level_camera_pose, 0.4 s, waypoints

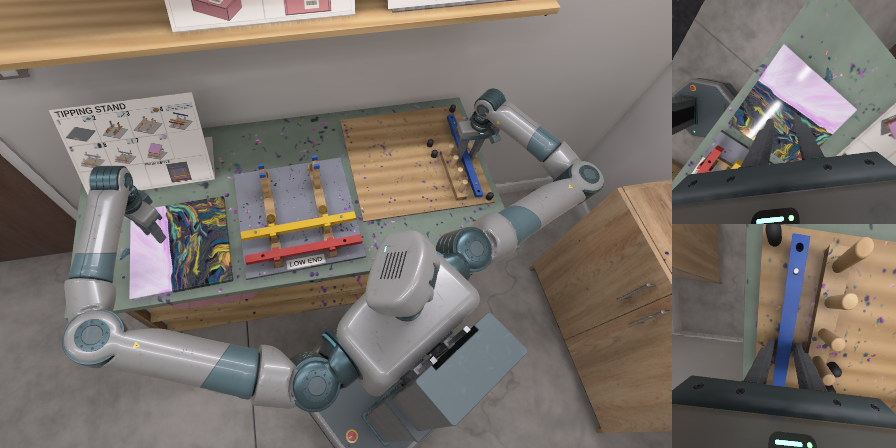R 477 1199 901, 0 100 0, -99 0 -15, 36. L -485 1043 510, 0 100 0, -86 0 52, 36. Base. Camera 1228, 1 89 46, 100 -1 0
R619800475500600500401500485036 L379761377500600500414500552036 B500500500

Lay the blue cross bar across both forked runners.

R619799475500600500401500485000
